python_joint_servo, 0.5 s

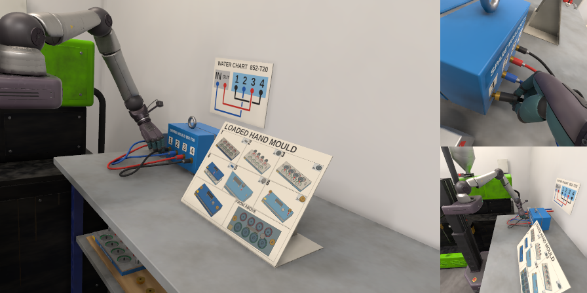R joints -36 77 -11 72 138 -44 -14, 601 159 54, 37 6 -93, -2 -100 -7, 0, tips 9 54 118, 16 56 122, 6 45 63, -10 42 57, -22 41 51. Torso joints 903. Base. Camera -127 -1103 464, 62 74 -24, 78 -62 11
arm.servo_j([-0.633, 1.353, -0.184, 1.252, 2.416, -0.766, -0.241])
arm.gripper.move(0.000)
arm.move_thumb(0.009, 0.054, 0.118)
arm.move_index(0.016, 0.056, 0.122)
arm.move_middle(0.006, 0.045, 0.063)
arm.move_ring(-0.010, 0.042, 0.057)
arm.move_little(-0.022, 0.041, 0.051)
torso.move(0.903)
base.move(0.000, 0.000, 0.000)

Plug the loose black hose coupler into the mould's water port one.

arm.servo_j([-0.633, 1.349, -0.192, 1.250, 2.400, -0.748, -0.236])
arm.move_thumb(0.016, 0.048, 0.119)
arm.move_index(0.017, 0.050, 0.120)
arm.move_middle(0.006, 0.043, 0.068)
arm.move_ring(-0.010, 0.041, 0.061)
arm.move_little(-0.021, 0.040, 0.054)
base.move(0.001, 0.000, -0.001)
